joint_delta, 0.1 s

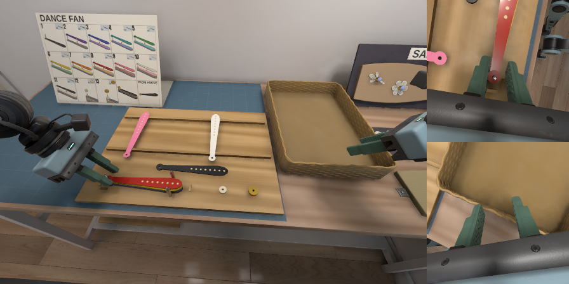R joints 7 115 20 125 -81 41 12, 489 -310 121, 42 29 -86, 56 -83 -1, 39. L joints 104 75 -75 122 -74 71 -48, 420 265 54, -1 -47 -88, -100 3 0, 24. Torso joints 334. Base. Camera 215 5 431, 65 4 -76, 6 -100 0

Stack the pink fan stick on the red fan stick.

R499501500500500500500500 L518502517506505511553500
